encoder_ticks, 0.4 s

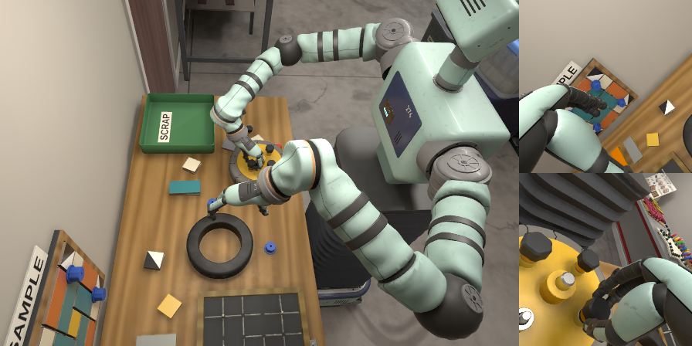R joints 67 31 -73 70 142 -95 -66, 425 -56 1008, -1 0 -100, -76 65 0, 21, tips 13 23 104, 21 56 105, 4 56 105. L joints 78 79 -51 109 108 -97 79, 488 278 1310, 0 0 -100, -100 0 0, 81, tips 13 10 103, 20 -89 104, 5 -89 105. Torso joints 408. Base. Camera 523 581 1898, -11 -55 -83, -99 7 9
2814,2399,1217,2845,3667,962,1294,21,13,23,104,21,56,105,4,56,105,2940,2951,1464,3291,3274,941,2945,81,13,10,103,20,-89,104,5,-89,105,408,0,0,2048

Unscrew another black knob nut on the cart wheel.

2891,2235,1164,2669,3785,546,1031,6,14,35,101,18,46,102,5,49,103,2940,2953,1465,3293,3275,941,2946,81,13,10,103,20,-89,104,5,-89,105,408,0,0,2048
